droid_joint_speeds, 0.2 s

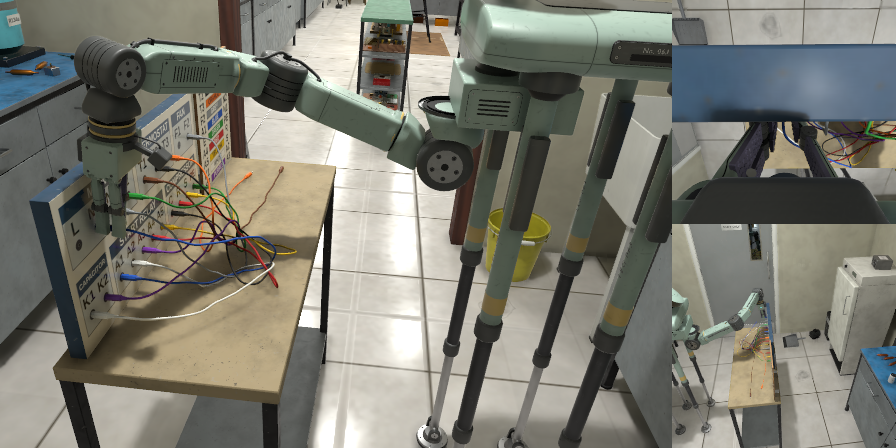R joints 4 111 -85 68 100 -99 66, 766 317 985, 14 0 -99, -1 -100 0, 17. Torso joints 595. Base. Camera 363 1020 1410, 6 -87 -49, -99 -10 4

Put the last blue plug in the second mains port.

[0.01, 0.00, 0.00, 0.02, 0.00, 0.00, 0.01, 0.79, 0.000, 0.000, 0.000, 0.00]
